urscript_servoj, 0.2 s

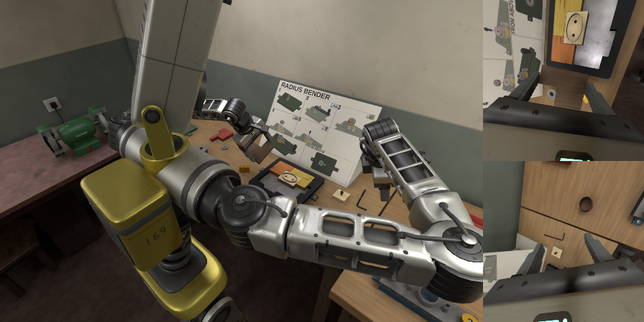R joints 104 71 -98 116 -105 81 107, 463 -332 185, 39 -11 -91, -81 -51 -29, 78. L joints 70 37 -73 122 -125 89 -19, 437 83 126, 43 -14 -89, -89 10 -44, 88. Torso joints 481. Base. Camera -163 -442 702, 54 57 -62, 69 -72 -6
servoj([1.8180, 1.2422, -1.7165, 2.0229, -1.8266, 1.4053, 1.8596]) # right
rq_move(74) # right
servoj([1.2195, 0.6527, -1.2692, 2.1315, -2.1781, 1.5594, -0.3272]) # left
rq_move(51) # left
set_torso([0.481])
set_base([0.000, 0.000, 0.0000])

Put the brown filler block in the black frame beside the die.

servoj([1.2485, 0.6351, -1.2889, 2.1141, -2.1277, 1.5561, -0.4733]) # left
rq_move(81) # left
set_base([0.000, 0.000, 0.0001])
